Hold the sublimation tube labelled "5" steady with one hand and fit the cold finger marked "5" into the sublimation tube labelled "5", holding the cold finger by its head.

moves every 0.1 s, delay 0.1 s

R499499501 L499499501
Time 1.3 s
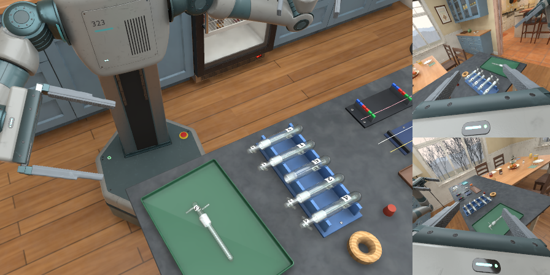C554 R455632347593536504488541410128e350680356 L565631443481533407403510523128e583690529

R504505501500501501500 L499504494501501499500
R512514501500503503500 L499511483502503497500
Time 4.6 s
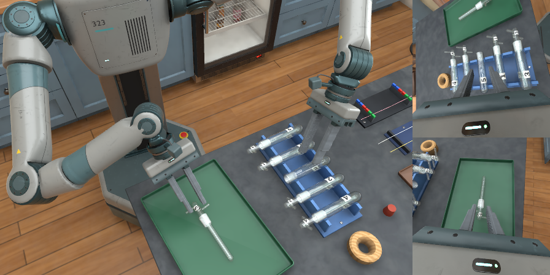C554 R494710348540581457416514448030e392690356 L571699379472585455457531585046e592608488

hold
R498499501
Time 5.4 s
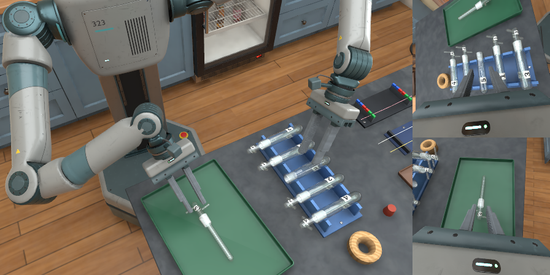C554 R494712349540581457416514448030e392689356 L571701378472585455457531585046e592610486

R501519502 L503524494
R501516503 L502520495
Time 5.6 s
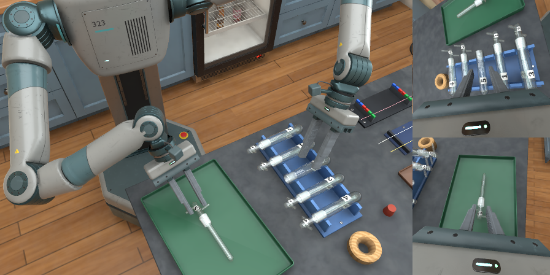C554 R494714349540581457416514448030e391689356 L571705377472585455457531585046e592611485

R500512503 L501515496
R500508502 L500511497
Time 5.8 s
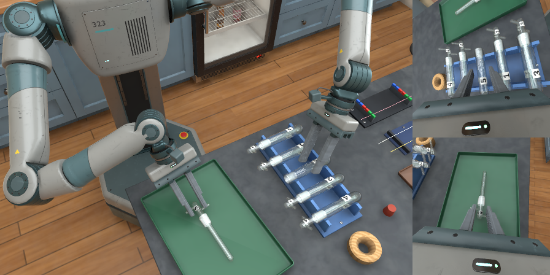C554 R495717349540581457416514448030e391690356 L572708376472585455457531585046e593613483

R499505501
hold
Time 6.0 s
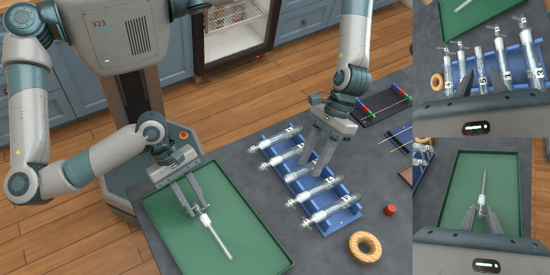C554 R495719349540581457416514448030e390691356 L572711376472585455457531585046e593614482

hold
R499500501500500500470 L499499501500500500460
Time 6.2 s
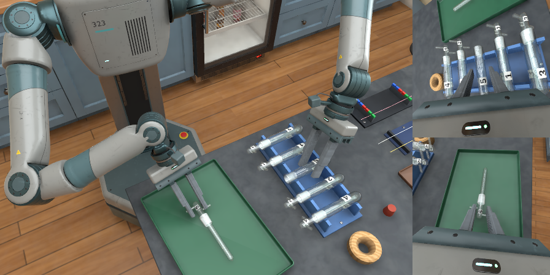C554 R495719349540581457416514448030e390692357 L572712375472585455457531585046e593614481

L499499501500500500460
L499499501500500500471
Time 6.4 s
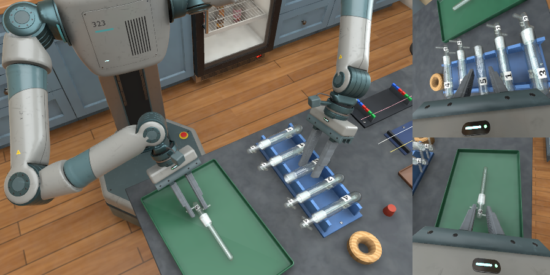C554 R495720350540581457416514448018e390692357 L572712376472585455457531585029e593614481

hold
hold
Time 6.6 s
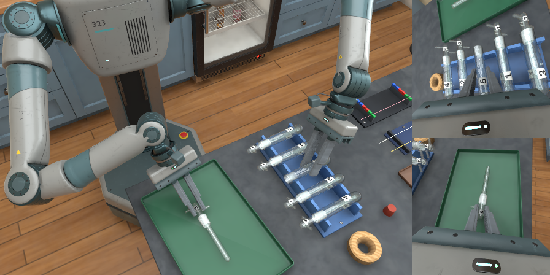C554 R495720350540581457416514448016e390692357 L572712376472585455457531585029e593614481

hold
R500492500499498500500
R501484500499495501500
R502479500497490501500
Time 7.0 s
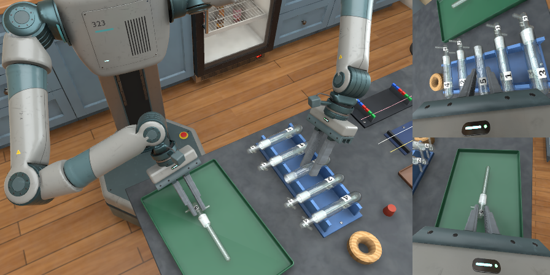C554 R495719350540581457416514447016e390691357 L572712376472585455457531585029e593614481

R503480501495484501500
R505482501494480501500
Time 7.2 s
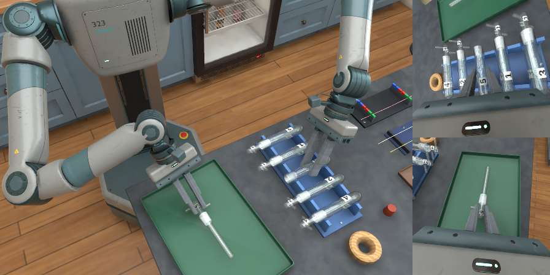C554 R496716349542581458419512442016e390689356 L572712376472585455457531585029e593614481

R506482500493477501500
R507482500493476502500
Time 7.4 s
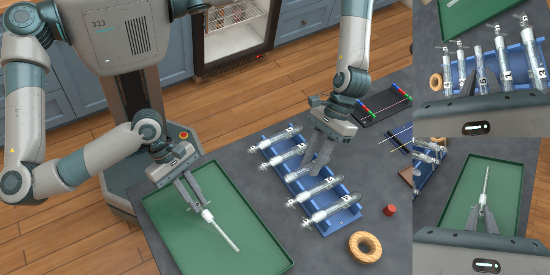C554 R497713350546580460426509433016e389687354 L572712376472585455457531585029e593614481

R508482501492476502500
R508484501492476502500
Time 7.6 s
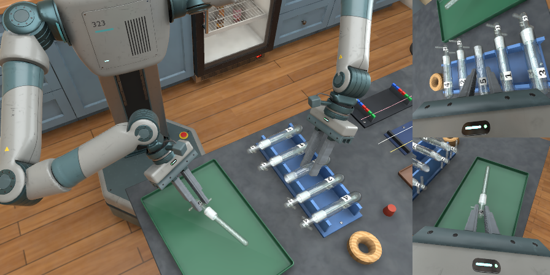C554 R498710349550579464436506424016e387684353 L572712376472585455457531585029e593614481

R508484501492476501500
R509485501493475501500
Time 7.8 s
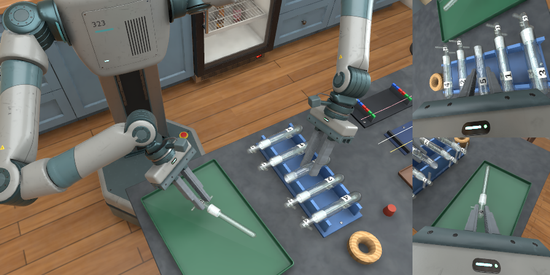C554 R499708350553578467446501416016e385681352 L572712376472585455457531585029e593614481

R509485500493475502500
R509485500493476502500
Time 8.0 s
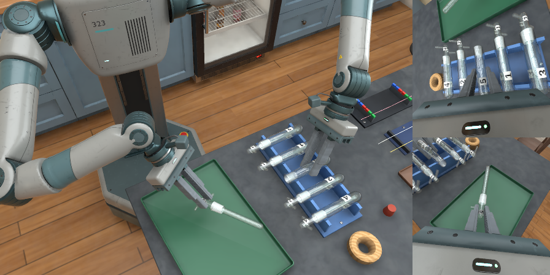C554 R501706350557577471458497409016e384679351 L572712376472585455457531585029e593614481

R509486500493476502500
R510487501493476501500
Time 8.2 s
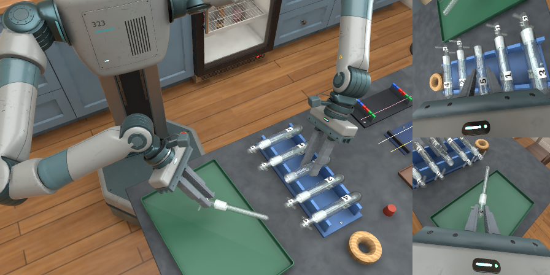C554 R503704349559577476471493405016e383676350 L572712376472585455457531585029e593614481

R510489501492476501500
R510490501492476501500
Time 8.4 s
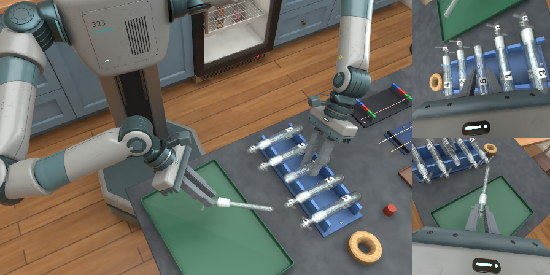C554 R504702349561577481484489402016e382673349 L572712376472585455457531585029e593614481

R509490500492476502500
R509491500493475502500
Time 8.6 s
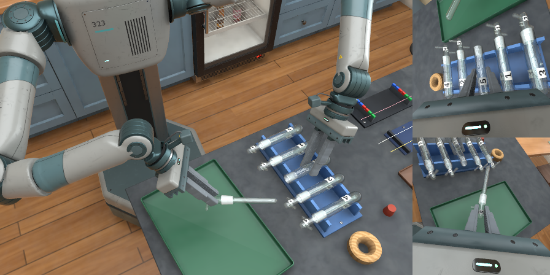C554 R506701349563577486497485401016e382671349 L572712376472585455457531585029e593614481

R509492500493475502500
R509494501493476502500
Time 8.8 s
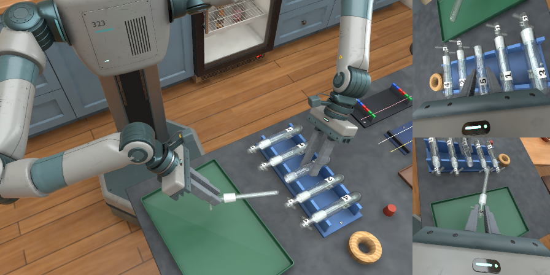C554 R508699349563577493514480403016e383668348 L572712376472585455457531585029e593614481

R508496501492476501500
R508497501492476501500
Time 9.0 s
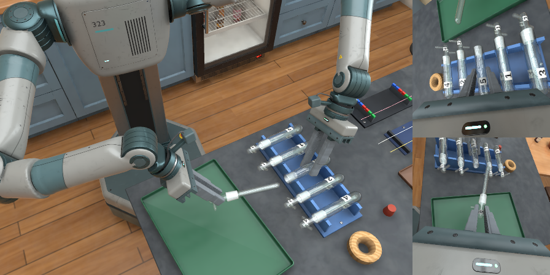C554 R509699349563578497524477406016e384667348 L572712376472585455457531585029e593614481

R508501500493477501500
R512513499495483501500
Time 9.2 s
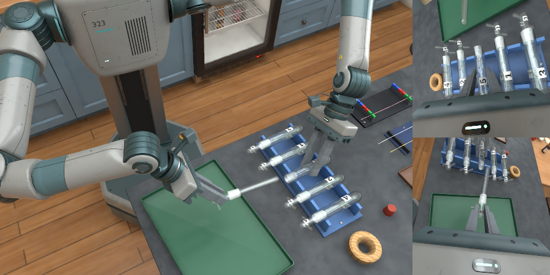C554 R511699349562578503539473412016e386665348 L572712376472585455457531585029e593614481

R516525497497490501500
R515531497
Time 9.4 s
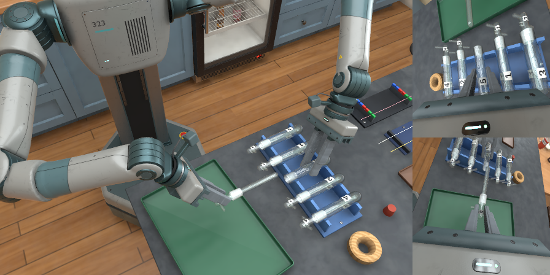C554 R514702349561579507546471416016e389667348 L572712376472585455457531585029e593614481

R509527498
R503517499
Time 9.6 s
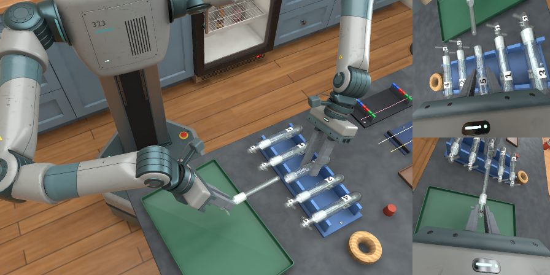C554 R516706348561579507547471417016e391668349 L572712376472585455457531585029e593614481

hold
hold
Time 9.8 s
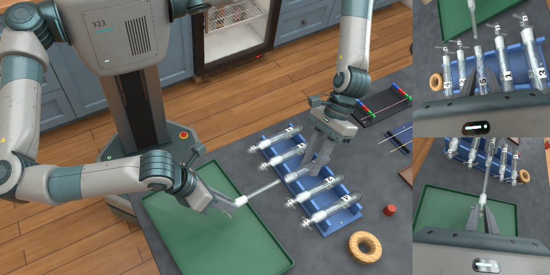C554 R516709348561579507547471417016e391670349 L572712376472585455457531585029e593614481

hold
hold
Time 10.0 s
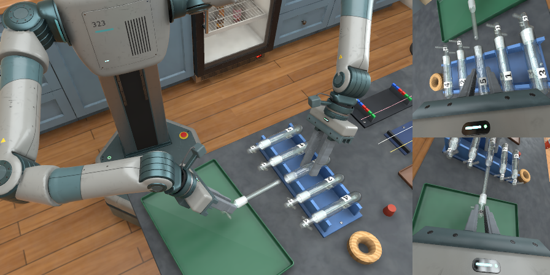C554 R516709348561579507547471417016e391671349 L572712376472585455457531585029e593614481

R503498503499500502500e509493500
R508498506498501503500e516490500
R514498509
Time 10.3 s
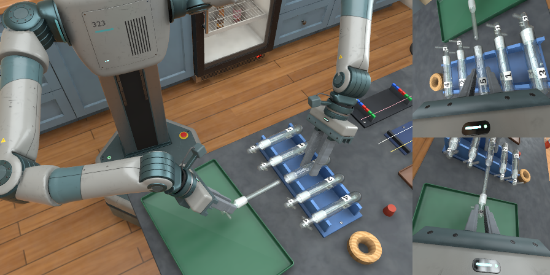C554 R516709348561579507547471417016e391670349 L572712376472585455457531585029e593614481

R518499511498501502500
R523498513
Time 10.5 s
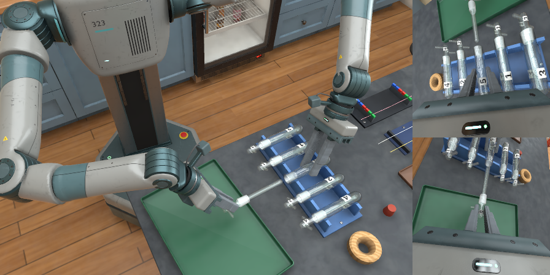C554 R519709350559581505547471417016e396668349 L572712376472585455457531585029e593614481

R527498516
R533498519
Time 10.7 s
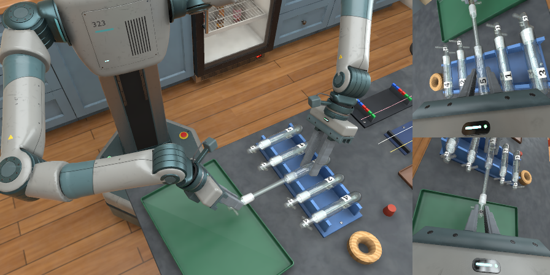C554 R522709351558581504547471417016e398668350 L572712376472585455457531585029e593614481

R537499521
R540499521
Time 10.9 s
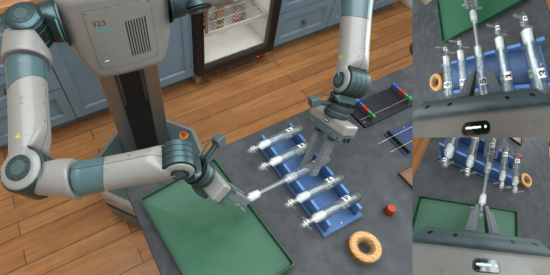C554 R528709354558581504547471417016e406667351 L572712376472585455457531585029e593614481

R540499522
R537498520
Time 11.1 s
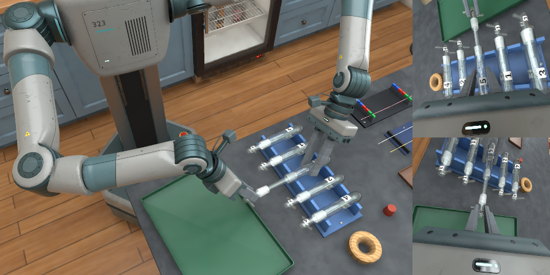C554 R533709357558581504547471417016e410667352 L572712376472585455457531585029e593614481

R533498519
R529498516
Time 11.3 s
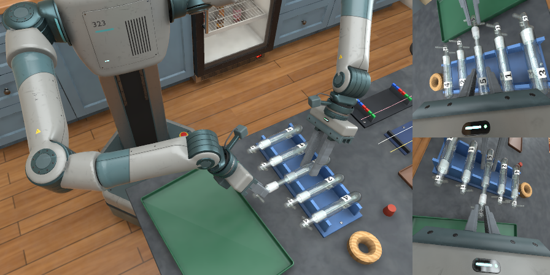C554 R541709361558581504547471417016e419666355 L572712376472585455457531585029e593614481

R525498515
R521498512
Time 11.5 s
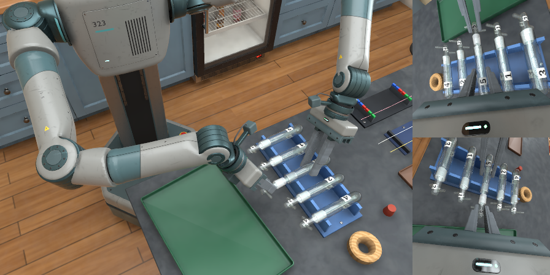C554 R545709363558581504547471417016e421666356 L572712376472585455457531585029e593614481

R518498510 L498498500
R514499508 L497498499
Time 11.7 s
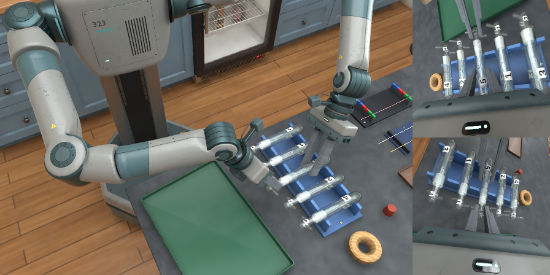C554 R549709365558581504547471417016e426665359 L572712376472585455457531585029e593614481

R511499507 L495498498
R508499505 L493499498
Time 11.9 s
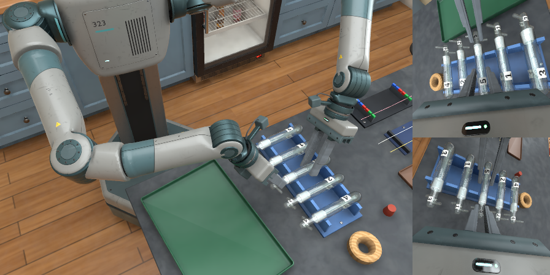C554 R552709366558581504547471417016e428665360 L572712376472585455457531585029e593614481

R509499506 L491499497
L491499496
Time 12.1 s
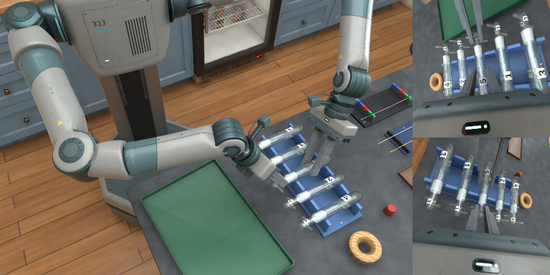C554 R552709366557582504547471417016e429664360 L572711376472585455457531585029e593613481

L490499496
R509498506 L491499496499501501500
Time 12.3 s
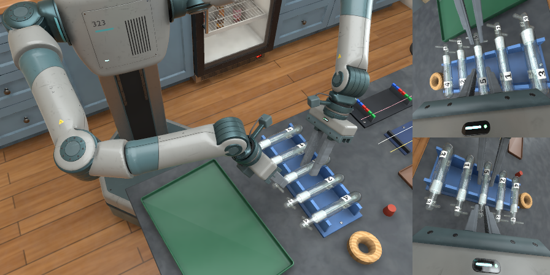C554 R552709366556583503547471417016e429664360 L572711376473585455456531585029e593613481

hold
hold
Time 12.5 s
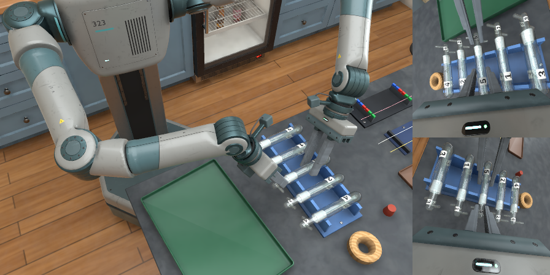C554 R552709366556583503547471417016e430664360 L572711376473585455456531585029e592613480

hold
R505499505 L493500497
R502499503 L496500499
R500499502 L497500500
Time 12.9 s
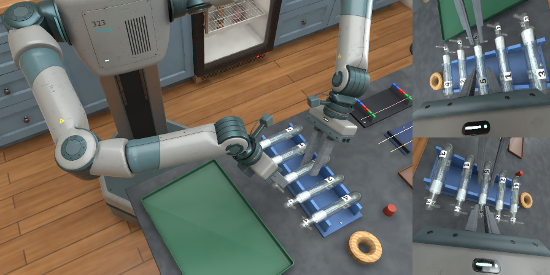C554 R552709366556583503547471417016e430664360 L572711376473585455456531585029e593613481

R499499501 L498500500
R498499501 L499499501
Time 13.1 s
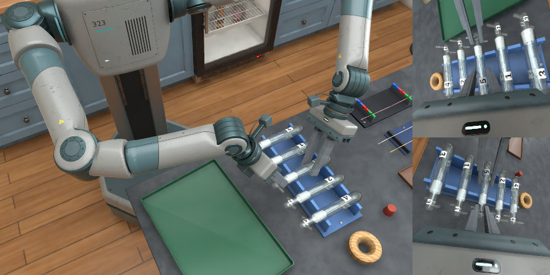C554 R552709366557582503547471417016e429664360 L572711376473585455457531585029e593613481

hold
L499499501
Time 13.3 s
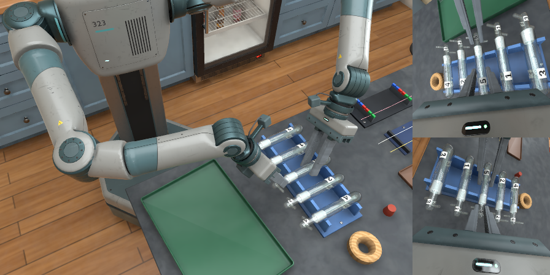C554 R552709366558582504547471416016e428665360 L572711375472585455457531585029e593614481

hold
hold
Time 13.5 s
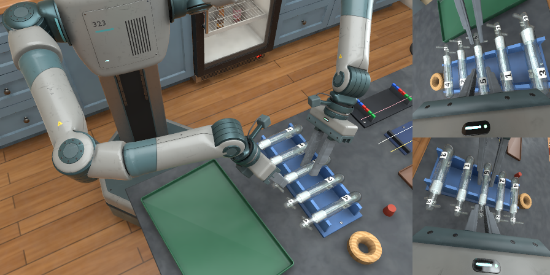C554 R552709366558581504547471416016e428665360 L572712376472585455457531585029e593614481

R499499500
R499499500500499500510 L498499500500500500513
hold
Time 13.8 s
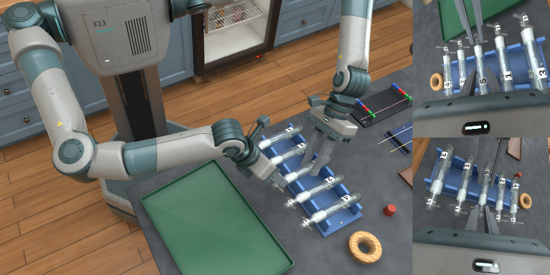C554 R552709366558581504547471417020e428665360 L572712376472585455457531585030e593614481

hold
hold
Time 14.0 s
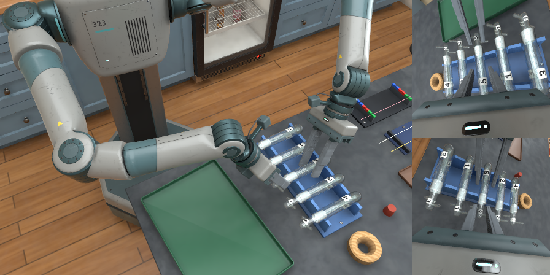C554 R552709366558581505547471417026e428665360 L572712375472585455457531585042e593614481

R499497502 L498497501
R498490503 L497492503
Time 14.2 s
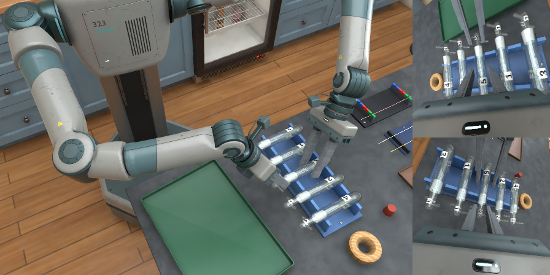C554 R552709366558581505547471417026e428665360 L572712375472585455457531585042e593614481

R497480505 L497484506
R492464508 L495473511
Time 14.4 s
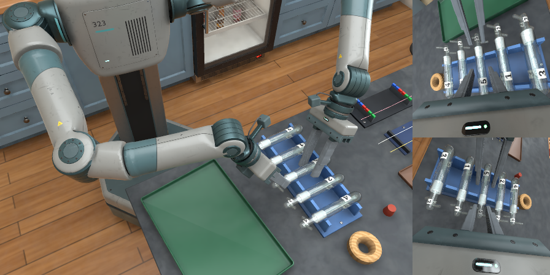C554 R552708366558581505547471417026e428665360 L572711376472585455457531585042e593614482

R486453513 L494463516
R475450518 L492459523
